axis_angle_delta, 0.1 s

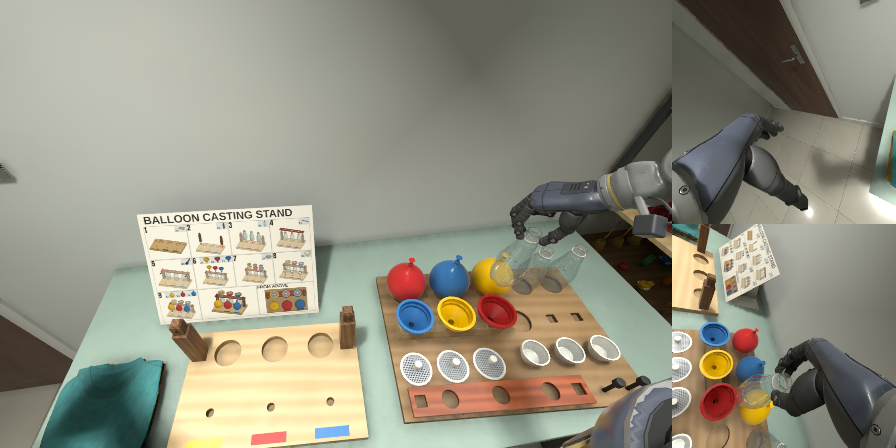R 452 -438 1132, 8 -6 -99, 71 70 2, 23, tips 15 25 124, 24 63 126, 7 65 125, -10 43 56, -22 42 51. L 162 683 1245, 0 0 -100, -60 -80 0, 96, tips 15 12 123, 21 -106 124, 4 -106 125, -13 -107 122, -28 -104 102. Base. Camera 114 -10 1547, 71 -9 -70, -13 -99 0

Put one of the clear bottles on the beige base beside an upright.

right position: 0.8 5.3 0.1; rotation: -0.09 -0.99 -0.14 3.5; gripper: 0.9; thumb: 0.2 1.5 -0.4; index: -0.1 -0.8 -0.3; middle: 0.0 -0.6 -0.2; ring: 0.0 0.0 0.0; little: 0.1 -0.1 0.1
left position: 0.0 0.0 0.0
base: 0.0 0.0 0.0
